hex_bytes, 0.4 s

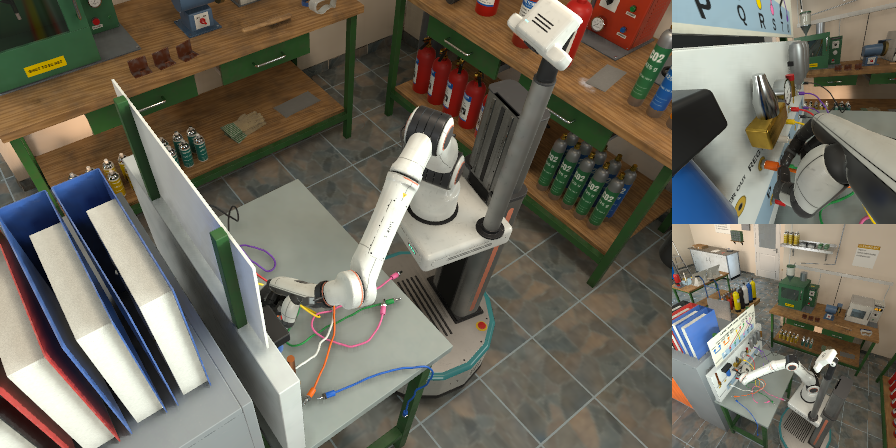R -171 1218 677, -55 74 -39, -58 0 81, 0, tips 25 59 155, 27 78 157, 9 64 88, -15 61 79, -31 59 72. Base. Camera 1409, 1 77 64, 100 -1 0

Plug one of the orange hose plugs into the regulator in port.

7FE8067FE800800800FFF7F27C18367F184083680080080A7FB8077F37F780D7F1800800800
